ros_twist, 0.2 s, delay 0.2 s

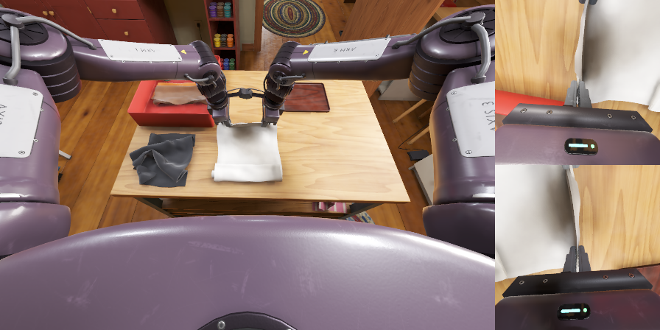R 572 -66 59, 14 14 -98, 99 0 14, 4. L 575 77 60, 14 -15 -98, -99 0 -15, 3. Base. Head 0 63. Camera 100 0 605, 46 0 -89, 0 -100 0

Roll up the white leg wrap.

right_twist: {linear: {x: -0.065, y: -0.003, z: 0.087}, angular: {x: 0.01, y: -0.17, z: 0.00}}
right_gripper: {position: 0.004}
left_twist: {linear: {x: -0.063, y: -0.001, z: 0.086}, angular: {x: -0.02, y: -0.17, z: 0.00}}
left_gripper: {position: 0.004}
cmd_vel: {linear: {x: 0.000, y: 0.000}, angular: {z: 0.00}}
head: {pan: 0.00, tilt: 0.00}
